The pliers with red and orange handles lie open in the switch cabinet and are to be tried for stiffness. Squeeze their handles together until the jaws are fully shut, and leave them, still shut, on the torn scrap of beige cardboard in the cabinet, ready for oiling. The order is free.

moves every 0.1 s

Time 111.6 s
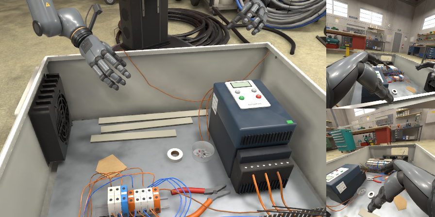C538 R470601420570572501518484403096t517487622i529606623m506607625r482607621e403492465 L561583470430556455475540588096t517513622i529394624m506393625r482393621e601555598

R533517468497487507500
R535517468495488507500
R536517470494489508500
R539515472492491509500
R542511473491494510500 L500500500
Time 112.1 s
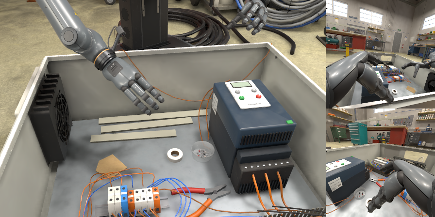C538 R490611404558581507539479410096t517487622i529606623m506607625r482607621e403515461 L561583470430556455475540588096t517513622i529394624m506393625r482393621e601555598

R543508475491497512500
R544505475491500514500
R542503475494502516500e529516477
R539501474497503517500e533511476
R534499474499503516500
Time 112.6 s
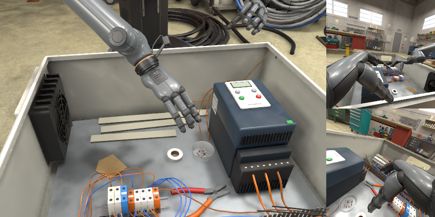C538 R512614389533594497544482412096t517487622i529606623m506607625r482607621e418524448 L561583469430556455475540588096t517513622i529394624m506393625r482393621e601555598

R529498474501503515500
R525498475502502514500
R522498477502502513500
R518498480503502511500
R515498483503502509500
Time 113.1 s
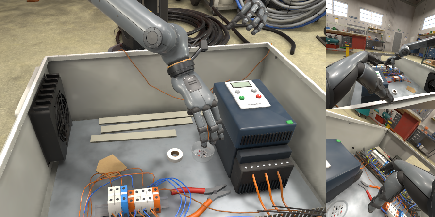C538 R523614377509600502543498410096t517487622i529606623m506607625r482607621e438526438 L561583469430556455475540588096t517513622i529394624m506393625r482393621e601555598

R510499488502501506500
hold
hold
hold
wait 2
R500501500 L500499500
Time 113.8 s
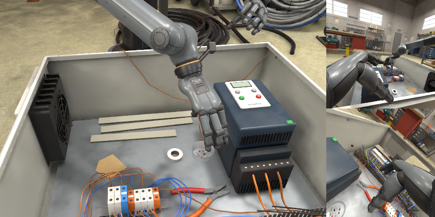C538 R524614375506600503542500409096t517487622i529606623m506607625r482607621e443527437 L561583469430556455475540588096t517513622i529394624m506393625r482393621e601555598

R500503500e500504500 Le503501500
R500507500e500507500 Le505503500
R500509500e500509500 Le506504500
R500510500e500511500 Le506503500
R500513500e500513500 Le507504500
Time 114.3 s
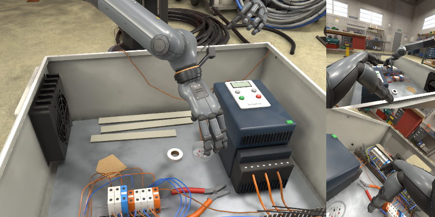C538 R524618375506600503542500409096t517487622i529606623m506607625r482607621e443531437 L561583469430556455475540588096t517513622i529394624m506393625r482393621e603556598

R500516500e500516500 L500499500e508505500
R500517500e500518500 Le509505499
R500518500e500518500 Le510505499
R500519500e500520500 Le510506499
R500520499e500521500 Le510505499
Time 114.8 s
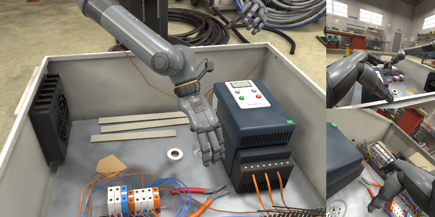C538 R524628375506600503542500409096t517487622i529606623m506607625r482607621e443541437 L561583469430556455475540588096t517513622i529394624m506393625r482393621e608559598

R500521500e500521500 Le509505499
R500521500e500521500 Le508505499
R500521500e500521500 Le508504499
R500520500e500520500 Le508504499
R500520500e500520500 Le507504499
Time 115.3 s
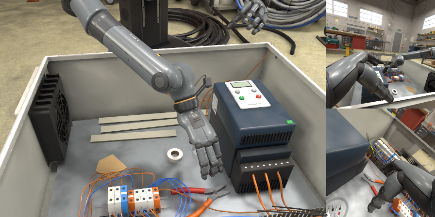C538 R524640375506600503542500409096t517487622i529606623m506607625r482607621e443552437 L561582470430556455475540588096t517513622i529394623m506393625r482393621e613561597

R500519500e500519500 Le506504499
R500517500e499518500 Le506504499
R500515500e499517500 Le505503499
R500513500e499514500 L501500500e504502499
R500512500e500512500 L500500500e503502499
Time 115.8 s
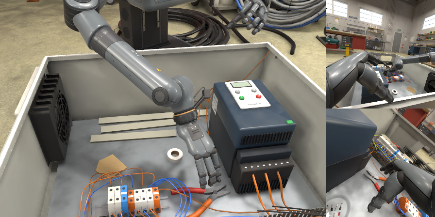C538 R524649375506600503542500409096t517487622i529606623m506607625r482607621e443562437 L561582470430556455475540588096t517513622i529394623m506393625r482393621e616563596

R500510500e499510501
R500507500e501508500
R500504500 L500501500
R500502500
hold
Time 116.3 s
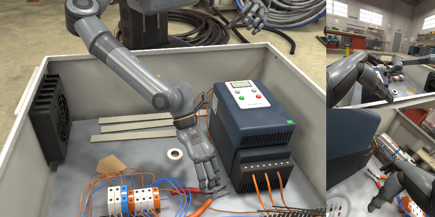C538 R524652374506600503542500409096t517487622i529606623m506607625r482607621e443565437 L561583470430556455475540588096t517513622i529394624m506393625r482393621e616563596

hold
R499509501 L500500500
R498518500499500500500
R498521495
R498518488500501500500
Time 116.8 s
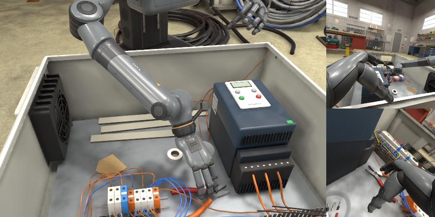C538 R524659373505600502542500409096t517487622i529606623m506607625r482607621e445568437 L561583470430556455475540588096t517513622i529394624m506393625r482393621e616563596

R498511482500503500500
R497504477500503500500
R497499476500503500500
R497500479
R500503484499502500500
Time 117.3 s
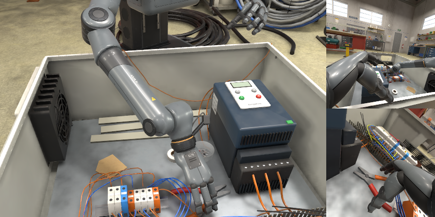C538 R522661362505600503538501407096t517487622i529606623m506607625r482607621e452573437 L561583470430556455475540588096t517513622i529394624m506393625r482393621e616563596

R502505488499502500500
R503507493
R502509497
R501509500
R500507500
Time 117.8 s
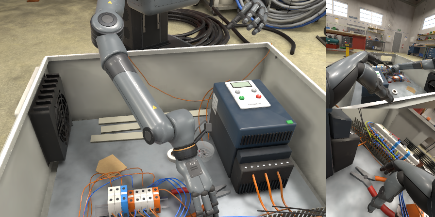C538 R523665359505600502536500407096t517487622i529606623m506607624r482607621e458576438 L561583470430556455475540588096t517513622i529394624m506393625r482393621e616563596

hold
hold
hold
R499503501t500504501i500496501m500495500r500495500
R499504501
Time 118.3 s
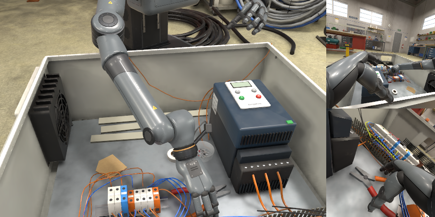C538 R523666359506600501537499407096t517489623i529603624m506606624r482604621e459577439 L561583470430556455475540588096t517513622i529394624m506393625r482393621e616563596

Ri500496501m500494500r500495500
Rt500506501i499494501m500493501r500495500
Rt500508501i499494500m500493501r500495500
Rm500493501r500495500
R499504502t500499500i500497500m500493501r500495500
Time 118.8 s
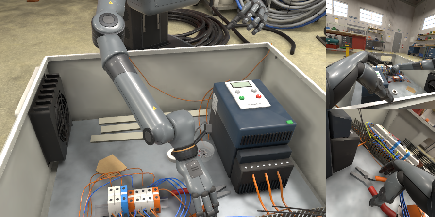C538 R523666359506600501537499407085t517497624i528596625m506602624r483597621e459577439 L561583470430556455475540588096t517513622i529394623m506393625r482393621e616563596

Rt500498500i500496500r500499500
Ri500495500m500493501r500501500
hold
Ri500496500
Ri500495500m500494501
hold
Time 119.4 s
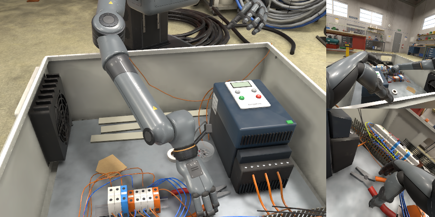C538 R523666359506600500537498407083t517495624i527588625m506600624r483597621e459577439 L561583470430556455475540588096t517513622i529394623m506393625r482393621e616563596

Ri500495500
Ri500495500
Ri500495500
Ri500495500
Ri500495500m500499500
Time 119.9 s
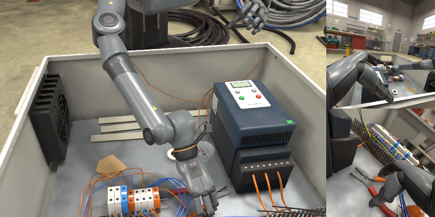C538 R523666359506600500537498407079t517495624i527581625m506600624r483597621e459577439 L561583470430556455475540588096t517513622i529394624m506393625r482393621e616563596

Ri500495500
Ri500495500
Ri500495500
Ri500499500m500498501
Rt500516502i499492499m500493501r500498500
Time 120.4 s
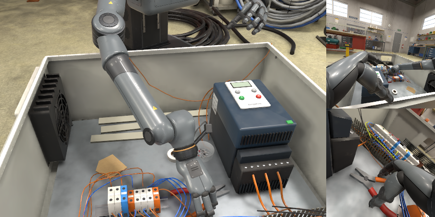C538 R523666359506600501537498407076t517495624i526575625m506600624r483597621e459577439 L561583470430556455475540588096t517513622i529394624m506393625r482393621e616563596

Rt501533501i499484497m500488501r500496500
Rt502544497i498478494m500484501r500494501
Rt502540494i499482494m500487499r500494500
Rt503533492i499484495m500490499r500494500
R498506500500500500500t504531491i498481494m500493499r500495500
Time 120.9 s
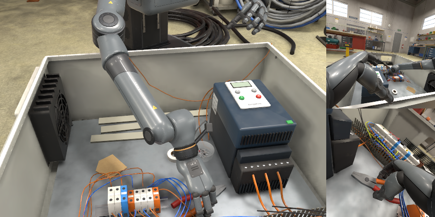C538 R523665359506600502536500407042t515517625i525568624m506583624r484589621e459577439 L561583470430556455475540588096t517513622i529394624m506393625r482393621e616563596

Rt505537486i497470491m500486498r500494500
Rt506537487i497468491m500487498r500494500
R498505502i497467490
R499501506t507539487i497466488m500489498r500494499
R500496510501499500500t507541486i497464487m500488498r500494499
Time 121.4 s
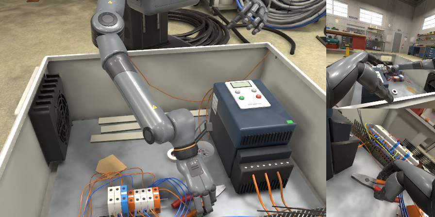C538 R524664359506600501536499407036t513518623i525567627m506575623r484583621e458576438 L561583470430556455475540588096t517513622i529394624m506393625r482393621e616563596

R501492514501499498500
R498496519502499498500t506528489i498475489m500492498r500495500
R500491523503501496500t505518492i498480491m500494499r500495500
R498488525503504496500t505519492i499483492m500494500r500495500
R497493517502503497500t502487505i500504501m500506503r500500501
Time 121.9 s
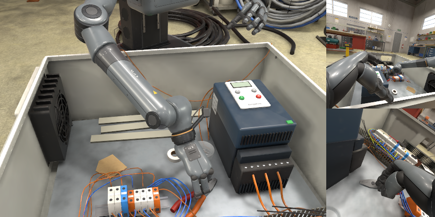C538 R524659370512599504535499406000t514541619i523546623m506560621r485575620e447570437 L561583470430556455475540588096t517513622i529394623m506393625r482393621e616563596

R499498506t502493505i500505502m500502504r500496501
Rt502497504m500500503r500496500
R500500500500500500500m500496501r500495500
Rt501505500m500495500r500495500
Rt500501501i500505501m500497500
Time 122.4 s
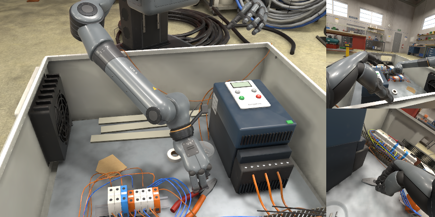C538 R524659371514599504534499406004t516536624i524551625m506561625r485570621e445569438 L561583470430556455475540588096t517513622i529394624m506393625r482393621e616563596

Rt500487503i501515503m500508502r501491497
Rt500470502i504538502m500526503r501480482
Rt501465500i504544500m500539501r502473462
Rt501465496i504540495m500537497r501480456
Rt500476495r500493469
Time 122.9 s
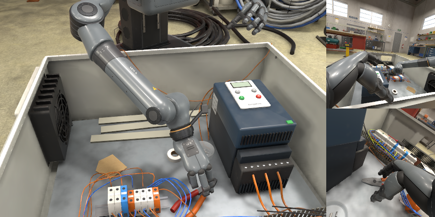C538 R524659371514599504534499406066t517507626i527588628m506590628r487542592e445569438 L561583470430556455475540588096t517513622i529394624m506393625r482393621e616563596

Rt500485496i501513496r500500483
Rm500504499
Rr500501496
Rt500499500
hold
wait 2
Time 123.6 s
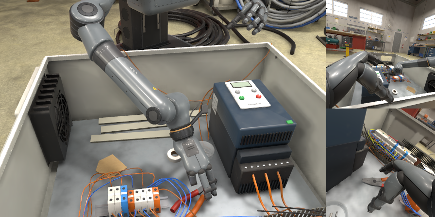C538 R524659371514599504534499406096t517487622i529602625m506607624r487540567e445569438 L561583470430556455475540588096t517513622i529394624m506393625r482393621e616563596

hold
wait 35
R505502496498494504500t500510502i500499500m500496500
R509505491496488508500t500515502i499493500m500490500
R510508491496487508500t500517501i499490500m500487500
R508510492497489507500t500512500i499492499m500487500
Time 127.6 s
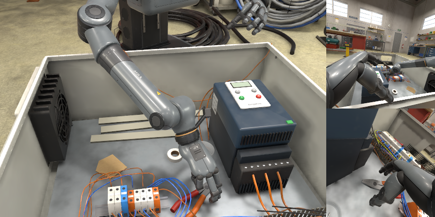C538 R526661368504600502547499412079t517501624i528595626m506598624r487540567e451571437 L561583470430556455475540588096t517513622i529394624m506393625r482393621e616563596

R507511494498492505500t500511500i499492499m500487500
R504511497498495503500i499490500m500488501
R501510498t500510500i500499500m500498500
R500507499499499500500t501519497i500495500m500495499r500500498
R501504500t499500500m500497500r500499500
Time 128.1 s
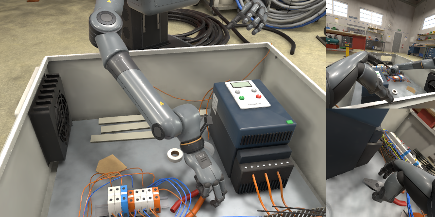C538 R528666366499600499554500416053t517516623i527586625m506585624r487540566e457575438 L561583470430556455475540588096t517513622i529394623m506393625r482393621e616563596

Rt500506500i500494500m500494500r500500499
Rt501512498i499489499m500489498r500500498
Rt500492501i500499500m500499500r500500501
Rt500497501i500499500m500499501
Ri500496500m500497501
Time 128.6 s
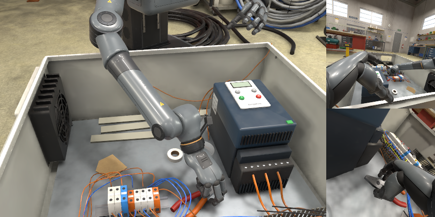C538 R528666366499600499555499416041t518521623i526579625m506578624r487540566e457576438 L561583470430556455475540588096t517513622i529394624m506393625r482393621e616563596

R498503501i500495500m500496500
Ri500495500m500495500
Ri500495500m500495500
Ri500495500
Ri500495500m500495500
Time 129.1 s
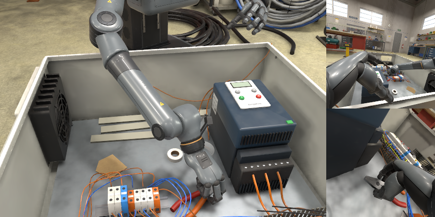C538 R528665366499600499555499416033t518521624i526571625m506570624r487540567e457575438 L561583470430556455475540588096t517513622i529394624m506393625r482393621e616563596

Ri500495500m500495500
Ri500495500m500498500
Ri500495500m500501500
Ri500495500
Ri500495500
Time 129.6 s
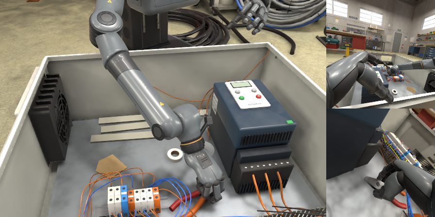C538 R528665366499600499555499416029t518521624i525564625m506569625r487540567e457575438 L561583470430556455475540588096t517513622i529394623m506393625r482393621e616563596

Rt500507499i500497499m500496499
Rt501523494i499491496m500489496r500500498
Rt503537487i499485494m500483493r500500497
Rt504539485i499482493m500484493
Rt505538485i498481493m500483493r500500497
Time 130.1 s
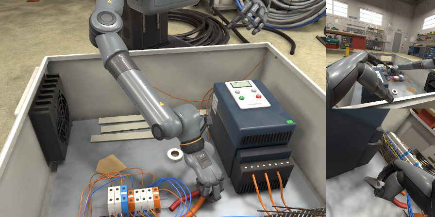C538 R528666366499600499555500416023t516525623i525562624m506566624r487540564e457575438 L561583470430556455475540588096t517513622i529394624m506393625r482393621e616563596

Rm500482493r500500497
Rr500500497
Ri498480492r500500497
hold
Rr500501497
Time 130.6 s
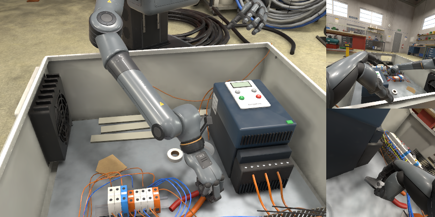C538 R528666366499600499555499416023t516525623i525562624m506565624r487540560e457575438 L561583470430556455475540588096t517513622i529394624m506393625r482393621e616563596

hold
R499502501
R502498504t506538484r500501499
R505494507501501499500
R505491511501503498500
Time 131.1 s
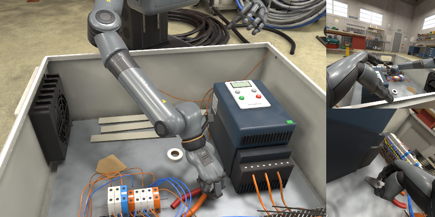C538 R530664368500600500554500416022t516525623i525562624m506565624r487542557e456574438 L561583469430556455475540588096t517513622i529394624m506393625r482393621e616563596

R504490515501505498500m500482492r500501499
R501488518502505497500
R498488518502504497500
R497488516502503497500
R497489514502501497500
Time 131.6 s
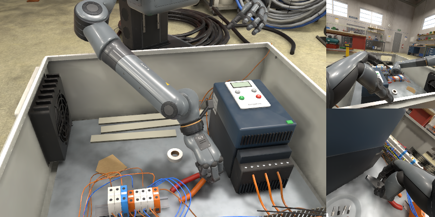C538 R530659377506600502548499412022t517525623i525562624m506565624r486543556e448568437 L561583469430556455475540588096t517513622i529394624m506393625r482393621e616563596

R498493508
R499498503
hold
hold
R493499502500507501500
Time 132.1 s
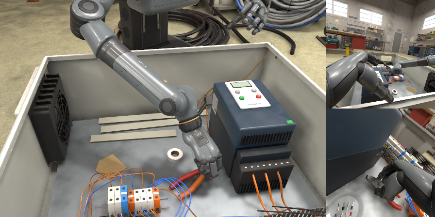C538 R529657379507600503548499412022t517525623i525562624m506565624r486543556e446567437 L561583470430556455475540588096t517513622i529394624m506393625r482393621e616563596

R486499505500513501500
R482499506500517500500
R481499506500518500500
R481499506500518501500t507538485
R481499506500519501500
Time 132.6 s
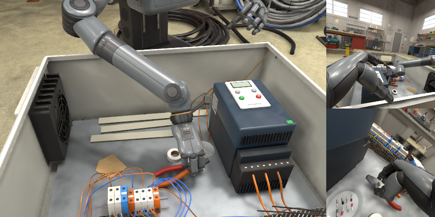C538 R519657382507600501515499401022t518525623i525562624m506564624r486543556e440566438 L561583469430556455475540588096t517513622i529394624m506393625r482393621e616563596

R481499507500519500500
R480500507500518500500
R480500506500518501500
R481499506500518501500
R481500506500518501500
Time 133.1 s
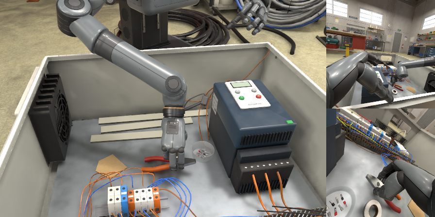C538 R508657386507600497480499402022t519524623i525562625m506564624r486543556e436566439 L561583469430556455475540588096t517513622i529394623m506393625r482393621e616563596

R481500506501519501500
R481499506501519500500
R481499505500518500500
R480500504500518501500t503538484m500484492
R481500504500518501500
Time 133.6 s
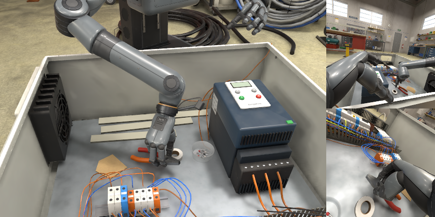C538 R497657389506600495447499415022t519525623i525562625m506564624r486543556e435566440 L561583470430556455475540588096t517513622i529394624m506393625r482393621e616563596

R481499503500518501500
R480500503501518500500
R480500502501518500500
R481499501500516501500
R489499501500509501500
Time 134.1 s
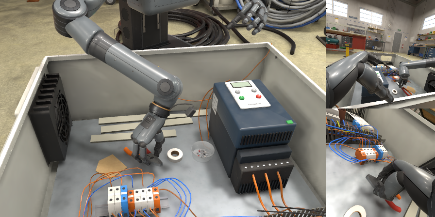C538 R487657390504600493423499436022t518525623i525562625m506564624r486543556e433567441 L561583470430556455475540588096t517513622i529394624m506393625r482393621e616563596

hold
hold
hold
R492499501500503500500
R483499501501506500500
R476500501501504500500
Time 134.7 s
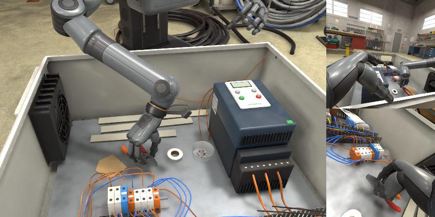C538 R483657390504600494420499440022t518525623i525562625m506564624r486543556e431566441 L561583470430556455475540588096t517513622i529394624m506393625r482393621e616563596

R472500501
R472500501500494500500
R474500501500487500500
R479500500501483501500
R485500500501482501500
